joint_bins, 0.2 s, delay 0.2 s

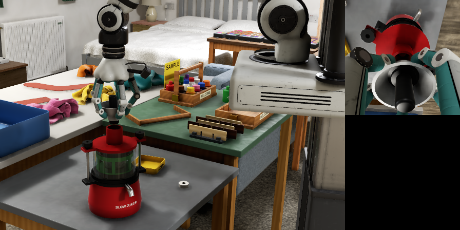R joints -1 25 124 0 31 -20, 487 6 293, 0 0 -100, 94 35 0, 49, tips 0 -30 146, 31 -9 146, 20 27 146, -20 27 146, -29 -9 146. Torso joints 839. Base. Camera 100 1291 712, 16 -94 -31, -98 -18 3

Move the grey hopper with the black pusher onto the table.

129 127 128 128 129 127 55 128 128 128 128 128 128 128 128 128 128 128 128 128 128 128 128 128 128 128
